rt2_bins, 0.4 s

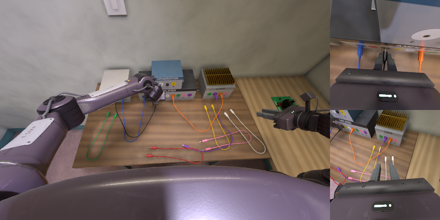R 386 -453 987, 65 30 -70, 43 -91 0, 24. L 597 25 838, 48 0 -88, 1 -100 0, 12. Base. Camera 122 -6 1476, 53 -3 -85, -6 -100 0

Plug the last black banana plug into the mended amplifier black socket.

0 128 128 128 128 128 128 199 136 129 130 127 126 128 255 128 128 128
